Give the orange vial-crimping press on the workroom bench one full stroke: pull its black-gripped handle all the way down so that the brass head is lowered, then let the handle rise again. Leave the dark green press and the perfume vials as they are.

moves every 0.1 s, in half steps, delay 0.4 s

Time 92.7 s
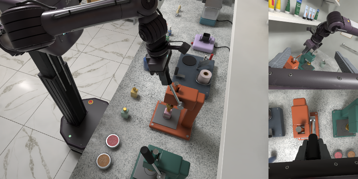C552 R527632360529595488463499407024e435564347 L508587424522508403406476477110e478633543

hold
R497496497499500498516
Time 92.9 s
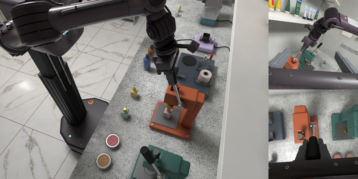C552 R532630358530595489464500407024e437564350 L509587424522508403406476477110e478633543

hold
hold
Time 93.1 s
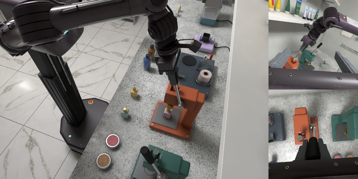C552 R532629358531594488464500407024e437564350 L508587424522508403406476477110e478633543

hold
R496496498
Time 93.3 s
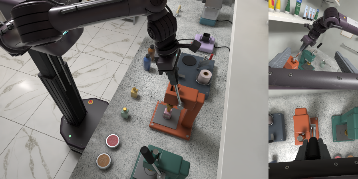C552 R532629358531594488464500407024e437564350 L508587424522508403406476477110e478633543

hold
R493496501500500500540
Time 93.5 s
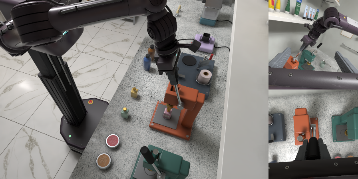C552 R532629358531594488464500407024e437564350 L508587424522508403406476477110e478633543

R489482502500500500540
R481462506502500499540
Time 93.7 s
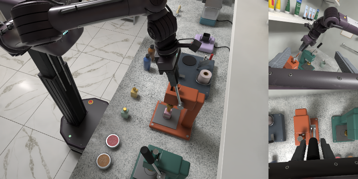C552 R533629357532594488464500407040e437564350 L508587424522508403406476477110e478633543

R468438512502500499540e476460515
R455418515500500500528e463442527
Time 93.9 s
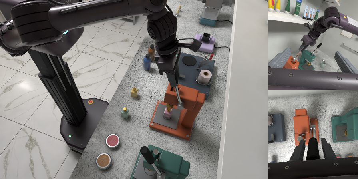C552 R533629357532594487464500407040e437564350 L508587424522508403406476477110e478633543

R443408520e455440528
R439414521e453444528
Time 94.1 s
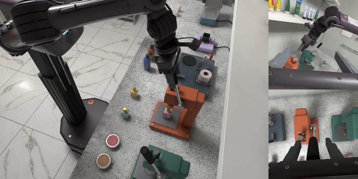C552 R532627358531594487464499407068e437563350 L508587424522508403406476477110e478633543

R448432516e461460523
R464454510
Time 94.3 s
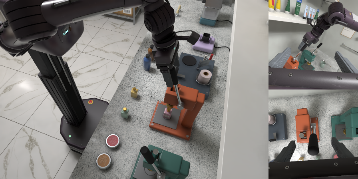C552 R529621359532594488464500407097e433559351 L509587424522508403406476477110e477633543

R481478503
hold
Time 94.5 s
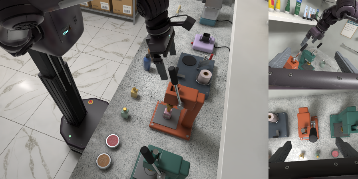C552 R523611361532594488464500407110e427552353 L508587424522508403406476477110e477633543

hold
hold
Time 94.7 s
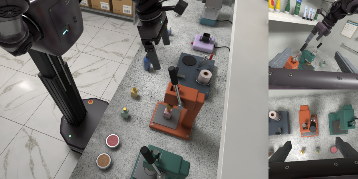C552 R517602364532594488464500407110e422547355 L508587425522508403406476477110e477633543

hold
hold
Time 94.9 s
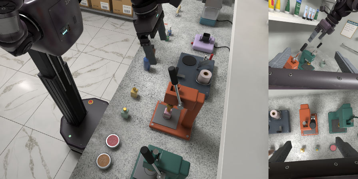C552 R515600364532594488464500407110e420546356 L508587424522508403406476477110e478633543

R494496500
R494496500
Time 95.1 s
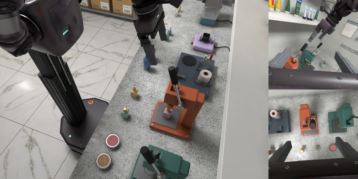C552 R516600364532594488464500407110e420546356 L509587424522508403406476477110e478633543

hold
hold
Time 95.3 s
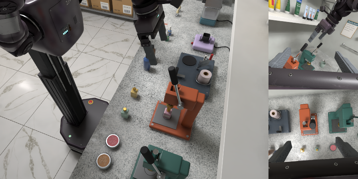C552 R516600364532594488464500407110e420546356 L508587424522508403406476477110e478633543

hold
hold
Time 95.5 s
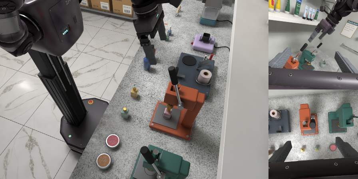C552 R515599364532594488464500407110e420546356 L508587424522508403406476477110e478633543

hold
hold
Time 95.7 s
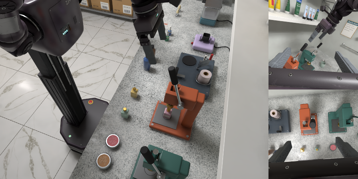C552 R515599364532594488464500407110e420545356 L508587424522508403406476477110e478633543

hold
hold
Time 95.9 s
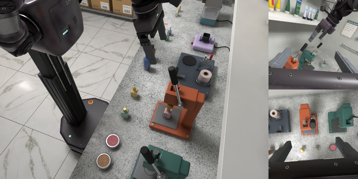C552 R515599364532594488464500407110e420545356 L508587424522508403406476477110e478633543

hold
hold
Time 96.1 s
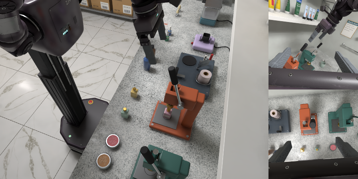C552 R515599364532594488464500407110e420545356 L508587424522508403406476477110e478633543

hold
hold
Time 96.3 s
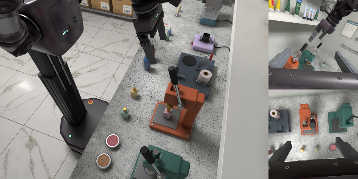C552 R515599364532594488464500407110e420545356 L508587424522508403406476477110e478633543

done
